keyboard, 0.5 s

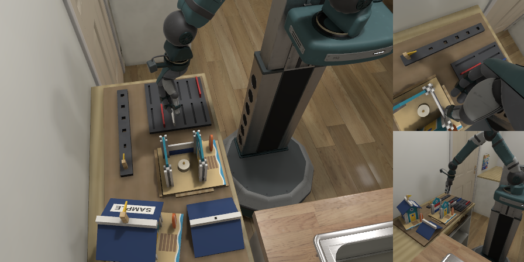R -59 664 515, 21 80 -56, -49 58 65, 16, tips 15 32 125, 21 64 125, 4 62 125. Base. Camera 1741, 0 83 56, 100 -1 0

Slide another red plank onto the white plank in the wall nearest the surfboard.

> a15 f41 w34 i2 q19 j8 x3 thumb 0 1 -1 middle 1 0 0
